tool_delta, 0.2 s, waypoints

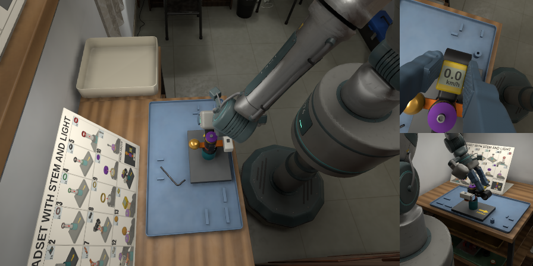R 67 640 404, -9 83 55, 99 5 9, 32. Camera 801, 3 88 48, 100 -3 0

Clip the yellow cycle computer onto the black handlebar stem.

R496501512499500500490
